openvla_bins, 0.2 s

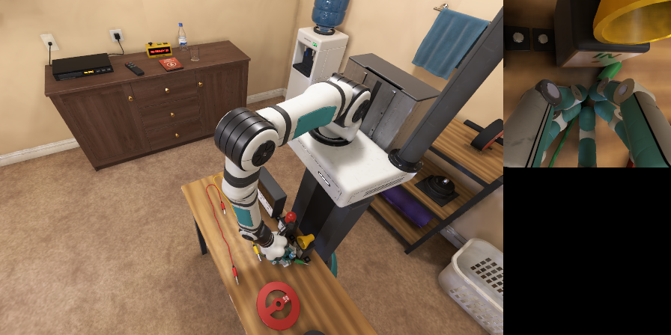R 137 347 932, 55 60 58, -34 79 -50, 13, tips 0 -14 147, 15 -5 147, 9 13 147, -8 12 147, -14 -5 146. Base. Camera 931, 6 -68 -73

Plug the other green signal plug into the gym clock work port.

128 129 129 128 128 128 8 128 129 128 126 128 128 127 126 128 129 127 128 130 128 128 128 128 128
